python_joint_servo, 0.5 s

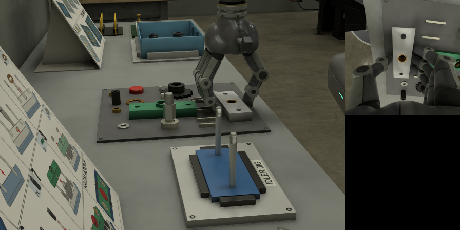R joints 3 2 0 142 -10 41 -30, 375 -16 893, 0 0 -100, 96 27 0, 53, tips 0 -39 176, 30 37 178, 0 37 178, -30 37 178. Torso joints 696. Camera 372 994 1231, 12 -93 -35, -99 -12 -2
arm.servo_j([0.047, 0.040, -0.006, 2.481, -0.181, 0.720, -0.517])
arm.gripper.move(0.053)
arm.move_thumb(0.000, -0.039, 0.176)
arm.move_index(0.030, 0.037, 0.178)
arm.move_middle(0.000, 0.037, 0.178)
arm.move_ring(-0.030, 0.037, 0.178)
torso.move(0.696)

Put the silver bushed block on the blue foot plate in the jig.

arm.gripper.move(0.028)
arm.move_thumb(0.000, -0.011, 0.168)
arm.move_index(0.030, 0.022, 0.175)
arm.move_middle(0.000, 0.020, 0.175)
arm.move_ring(-0.030, 0.021, 0.175)
